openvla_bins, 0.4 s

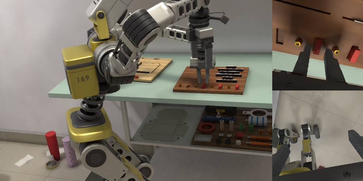R 226 -107 1348, 12 90 41, 25 37 -89, 110. L 321 -48 1859, 12 90 41, 94 4 -35, 26. Base. Camera 811, -12 -90 -41

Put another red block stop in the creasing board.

128 128 128 128 128 128 255 129 139 134 128 125 127 60 128 128 128
